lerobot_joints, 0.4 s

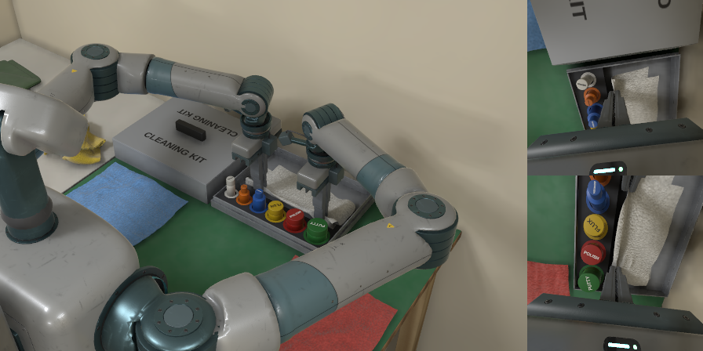R joints 88 26 -91 90 84 -86 -26, 668 -110 40, 7 0 -100, 100 0 7, 2. L joints 90 20 -96 87 87 -83 -22, 668 61 41, 7 0 -100, 100 0 7, 2. Torso joints 619. Base. Camera -268 -618 1048, 62 44 -65, 58 -81 0
{"right_j1.pos": 87.5, "right_j2.pos": 26.1, "right_j3.pos": -91.2, "right_j4.pos": 90.5, "right_j5.pos": 83.7, "right_j6.pos": -85.8, "right_j7.pos": -25.6, "right_grip.pos": 2, "left_j1.pos": 90.5, "left_j2.pos": 20.2, "left_j3.pos": -95.8, "left_j4.pos": 87.4, "left_j5.pos": 86.6, "left_j6.pos": -82.7, "left_j7.pos": -22.3, "left_grip.pos": 2, "t1.pos": 619.0, "forward.pos": 0.0, "left.pos": 0.0, "turn_left.pos": 0.0}

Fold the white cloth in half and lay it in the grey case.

{"right_j1.pos": 87.5, "right_j2.pos": 26.1, "right_j3.pos": -91.2, "right_j4.pos": 90.5, "right_j5.pos": 83.7, "right_j6.pos": -85.9, "right_j7.pos": -25.6, "right_grip.pos": 13, "left_j1.pos": 90.5, "left_j2.pos": 20.2, "left_j3.pos": -95.8, "left_j4.pos": 87.4, "left_j5.pos": 86.6, "left_j6.pos": -82.7, "left_j7.pos": -22.3, "left_grip.pos": 13, "t1.pos": 619.0, "forward.pos": 0.0, "left.pos": 0.0, "turn_left.pos": 0.0}
